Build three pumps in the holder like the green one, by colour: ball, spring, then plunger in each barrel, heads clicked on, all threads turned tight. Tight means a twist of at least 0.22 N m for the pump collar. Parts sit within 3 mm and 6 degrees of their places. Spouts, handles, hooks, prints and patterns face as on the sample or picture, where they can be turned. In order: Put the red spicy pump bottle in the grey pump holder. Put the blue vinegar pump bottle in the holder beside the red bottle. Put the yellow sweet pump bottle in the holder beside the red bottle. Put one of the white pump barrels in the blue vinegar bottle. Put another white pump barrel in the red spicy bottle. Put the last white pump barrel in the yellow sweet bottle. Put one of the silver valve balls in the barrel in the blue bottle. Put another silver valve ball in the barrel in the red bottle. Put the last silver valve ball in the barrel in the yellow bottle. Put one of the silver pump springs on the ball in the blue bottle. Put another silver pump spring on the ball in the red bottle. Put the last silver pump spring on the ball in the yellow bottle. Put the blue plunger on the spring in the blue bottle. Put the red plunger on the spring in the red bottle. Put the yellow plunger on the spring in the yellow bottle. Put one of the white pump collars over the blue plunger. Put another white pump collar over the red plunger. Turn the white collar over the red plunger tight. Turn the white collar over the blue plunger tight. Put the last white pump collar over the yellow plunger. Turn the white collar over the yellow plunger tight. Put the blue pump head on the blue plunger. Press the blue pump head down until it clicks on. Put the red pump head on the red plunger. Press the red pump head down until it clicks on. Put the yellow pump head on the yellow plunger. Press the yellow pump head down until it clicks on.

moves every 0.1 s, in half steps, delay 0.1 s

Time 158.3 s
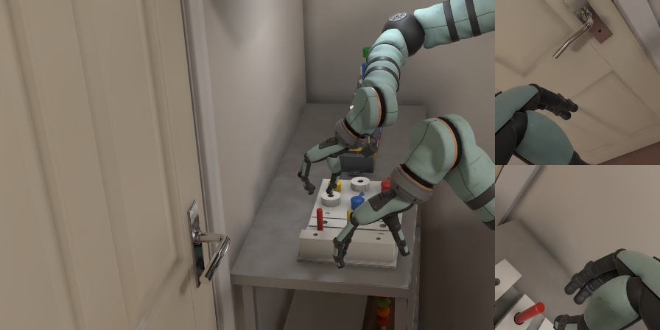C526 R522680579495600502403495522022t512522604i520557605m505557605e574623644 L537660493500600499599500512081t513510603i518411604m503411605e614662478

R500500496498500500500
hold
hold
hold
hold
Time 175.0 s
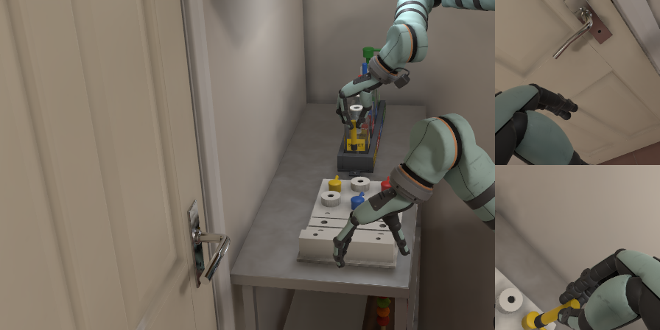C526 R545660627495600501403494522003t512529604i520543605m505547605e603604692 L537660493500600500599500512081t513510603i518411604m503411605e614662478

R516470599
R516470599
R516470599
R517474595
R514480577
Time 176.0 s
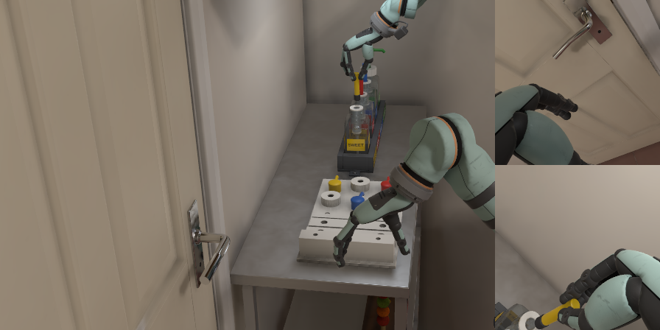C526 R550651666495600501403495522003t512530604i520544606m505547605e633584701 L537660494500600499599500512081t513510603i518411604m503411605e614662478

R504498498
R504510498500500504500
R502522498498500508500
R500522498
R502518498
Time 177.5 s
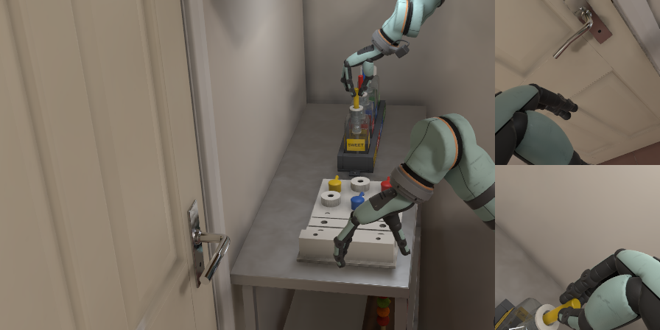C526 R550661665491600500403491522003t512530604i520544606m505547605e631589702 L537660493500600499599500512081t513510603i518411604m503411605e614662478

Rt500503499i500499499m500498499
Rt500499500i500501500m500501500
Rt500499500i500502500m500501500
Rt500498500i500502500m500502500
Rt500498500i500503500m500502500
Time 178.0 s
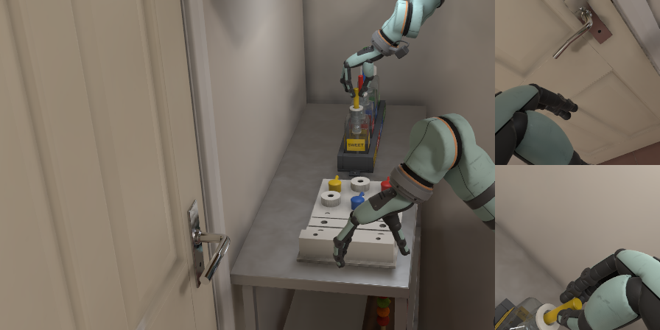C526 R550661666492600500403492522008t512527604i520546606m505549605e631589702 L537660494500600499599500512081t513510603i518411604m503411605e614662478

Rt500494500i500508500m500507500
Rt500494500i499510500
Rt500497500i500507500
Rt501500500
hold
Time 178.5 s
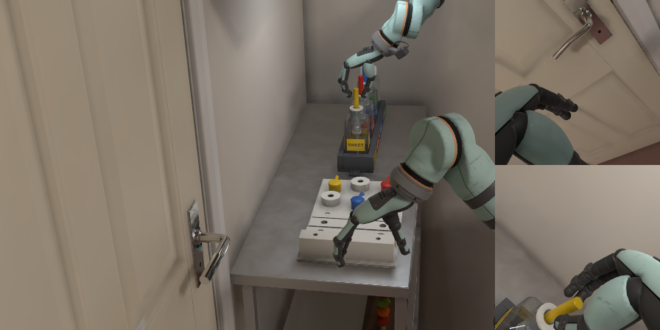C526 R550661666491600500403492522021t513522604i520556606m505555605e631589702 L537660494500600499599500512081t513510603i518411604m503411605e614662478

Rt500501500
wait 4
R502496498
R502496496
hold
hold
R502492500
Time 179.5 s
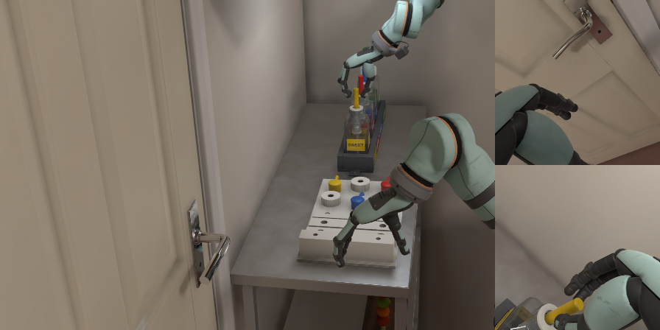C526 R550661665492600500403492522020t513523604i520556606m505556605e631589702 L537660494500600499599500512081t513510603i518411604m503411605e614662478

R504474500
R504456498
R502466496
hold
hold
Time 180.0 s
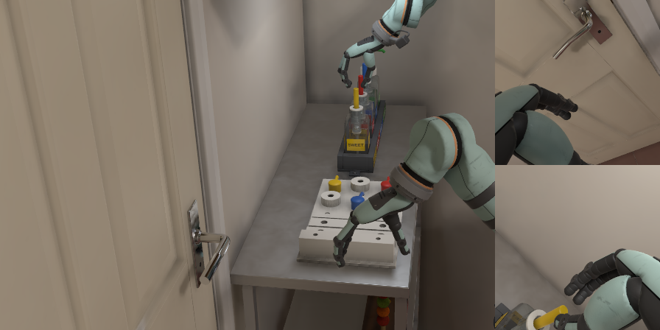C526 R551655665491600500403492522020t513523604i520556606m505556605e633586702 L537660493500600499599500512081t513510603i518411604m503411605e614662478

R502498500
B500499499
B498498491
B495497477
B491495462
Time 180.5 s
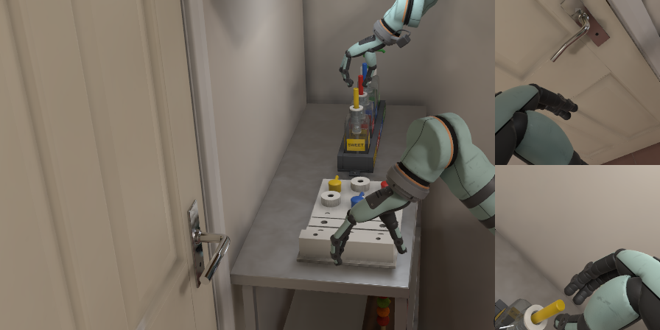C526 R554655669492600500404492526020t513523604i520556606m505556605e638586703 L535660498500600500600500508081t513510603i518411604m503411605e612662480

B488493449
B486491439
B485490434
B485491433
B486492436
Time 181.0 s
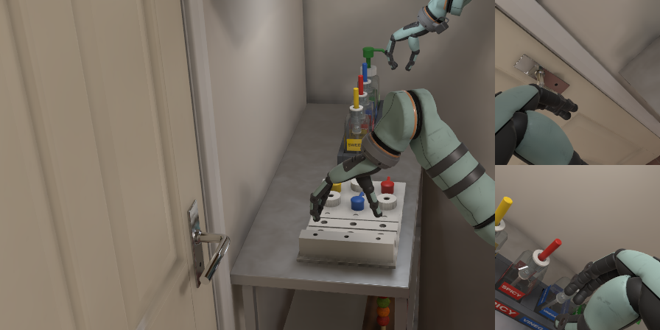C526 R588655695492600502412492547020t513523604i520556606m505556605e677586708 L530659533500600499599500485081t513510603i518411604m503411605e600662497

B487492442
B489493453
B493495467
B497498484
hold
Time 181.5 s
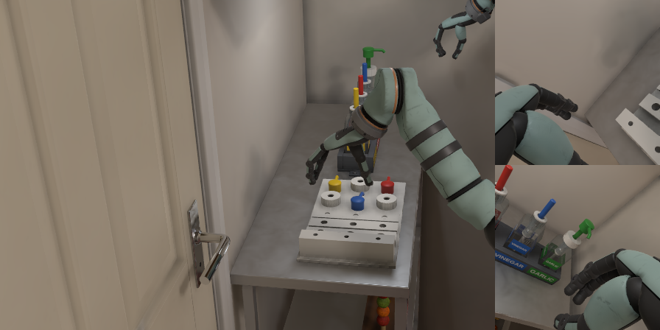C526 R614655708492600503420492560020t513523604i520556606m505556605e703586707 L531659556500600499595500470081t513510603i518411604m503411605e594662510

hold
hold
hold
hold
hold
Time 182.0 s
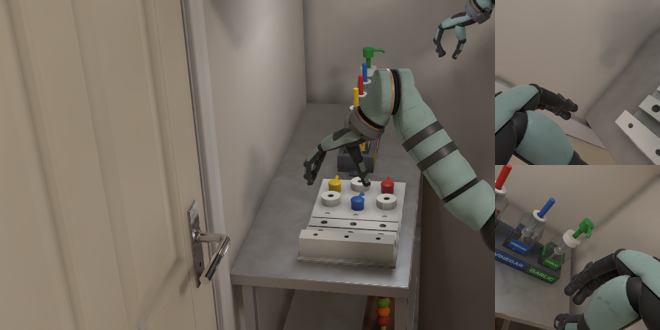C526 R613655707492600503420492560020t513523604i520556606m505556605e703586707 L530660556500600499596500470081t513510603i518411604m503411605e594662510

hold
hold
R498498494m500501500
R487504473500494500500t500494500i500506500m500506500
R475510449500486500500t500488500i500512500m500512500
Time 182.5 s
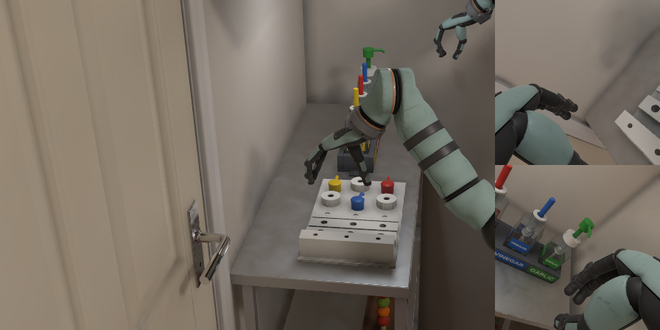C526 R611657703492600503418492557027t512520604i520559606m506559605e701587708 L530660556500600499596500470081t513510603i518411604m503411605e594662510

R464518430500480498500t500484500i500515500m500515500
R457524417500476498500
R455526411500472498500
R455526409500470498500
R455528411500468498500
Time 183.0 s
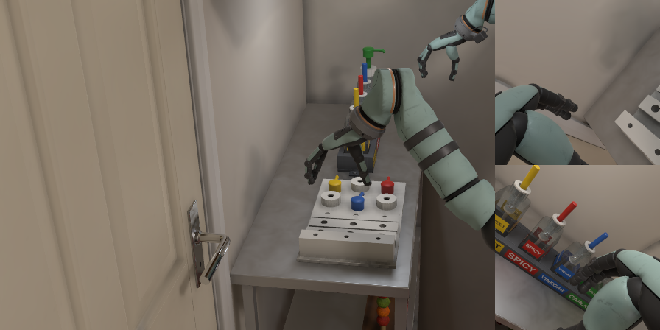C526 R598664680494600502406494535053t512506604i520572606m506572605e685601711 L530660556500600499596500470081t513510603i518411604m503411605e594662510

R455528411500466498500e426548496
R455528411500466498500e422542490
R455528411500466500500
R455528411500464500500
R455528413500464498500
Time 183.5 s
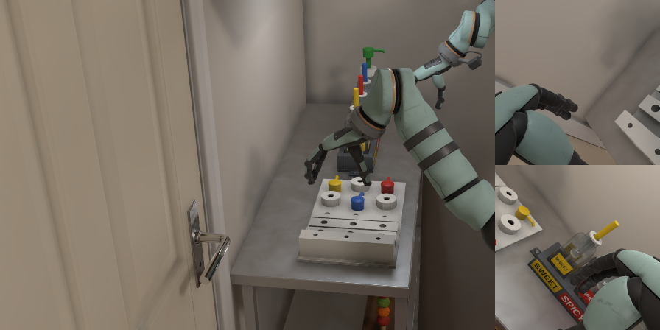C526 R586672658496600501400496505054t512506604i520572606m506572605e664614708 L530660556500600499596500470081t513510603i518411604m503411605e594662510

R455528413500466498500
R455528413500466498500
R455528413500466498500
R455530413500468498500
R455530413500468500500
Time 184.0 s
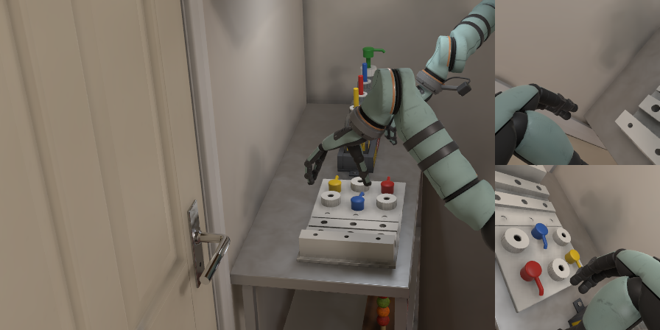C526 R573681634499600501404499473054t512506604i520572606m506572605e644623696 L530660556500600499596500470081t513510603i518411604m503411605e594662510

R457530413500470500500
R457528415498472500500e436514434
R458528420498474498500
R466524436500482500500
R477516455500488502500
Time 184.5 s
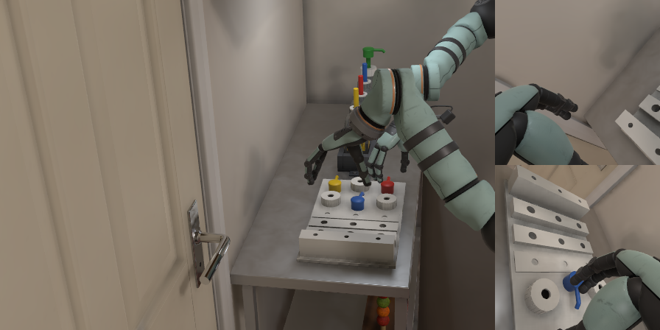C526 R561690612500600501414501449054t512506604i520572606m506572605e627627678 L530660555500600499596500470081t513510603i518411604m503411605e594662510

R489508477
hold
R504496504500500500500
hold
hold
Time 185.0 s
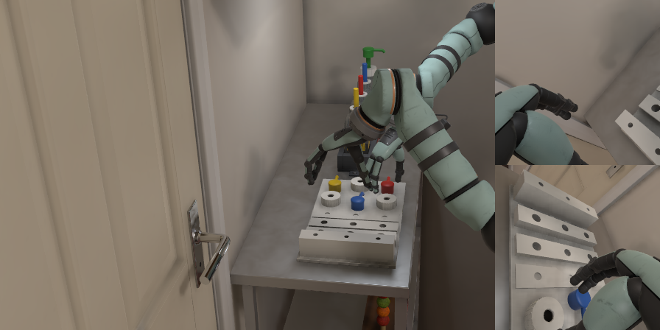C526 R559691609500600500415500447054t512506604i520572606m506572605e626628676 L530660555500600499596500470081t513510603i518411604m503411605e594662510

R502498500
hold
R502498500
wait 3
Re484464497
Re470430492
Re467420484
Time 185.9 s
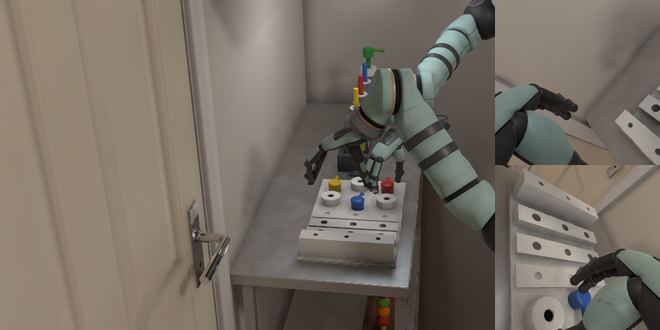C526 R559692609500600500415500447054t512506604i520572606m506572605e622621675 L530660556500600499596500470081t513510603i518411604m503411605e594662510

Re469422476
Re472428470
Re474434464
Re478446463
hold
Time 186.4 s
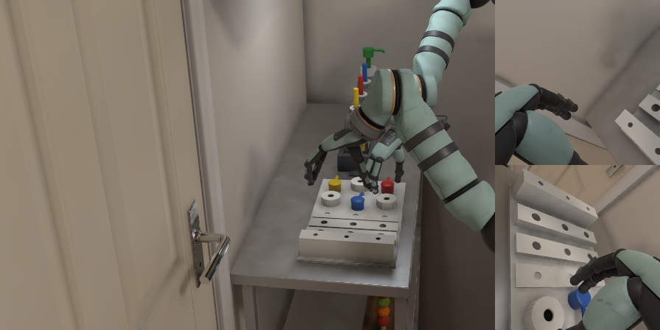C526 R559691609500600500415500447054t512506604i520572606m506572605e615602667 L530660555500600499596500470081t513510603i518411604m503411605e594663510

hold
hold
R504502502
R504520500
R504540498
R502544500
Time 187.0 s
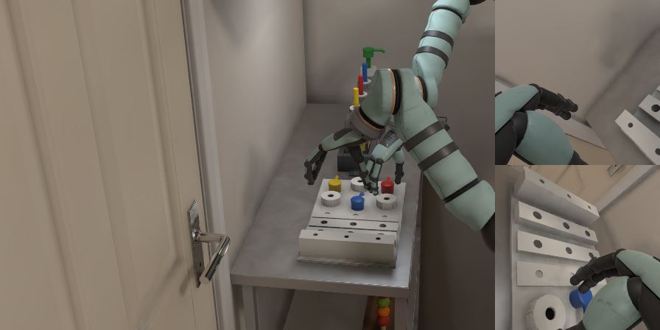C526 R559695609500600500415500447054t512506604i520572606m506572605e615606666 L530660555500600499596500470081t513510603i518411604m503411605e594663510

R502534500
R504518500
hold
hold
Rt500504500i500498500m500497500
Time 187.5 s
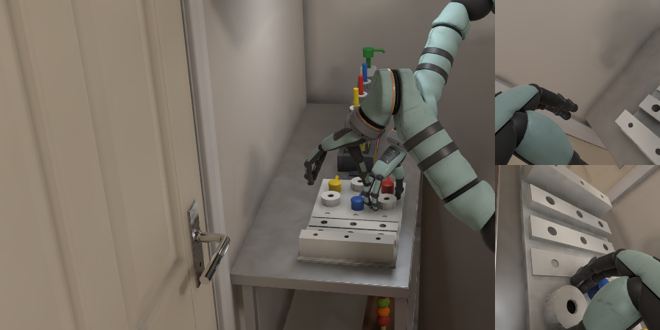C526 R559702609500600500415500447054t512506604i520572606m506572605e615611666 L530660555500600499596500470081t513510603i518411604m503411605e594663510

Rt500509500i500493500m500492500
Rt500512500i500489500m500488500
Rt500503500i500496500m500499500
Rt500504499i500499499m500499499
Rt501510499i499498499m500496499
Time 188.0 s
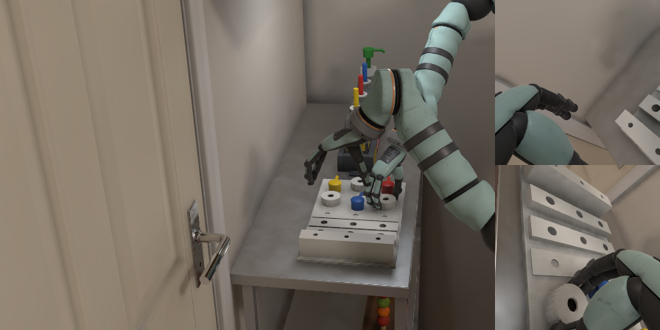C526 R559702609500600500415500447039t512513604i520565606m506566605e615611666 L530660555500600499596500470081t513510603i518411604m503411605e594663510

Rt501514498i499495499m500493499
Rt501512498
Rt501513498i500492499m500492498
hold
hold
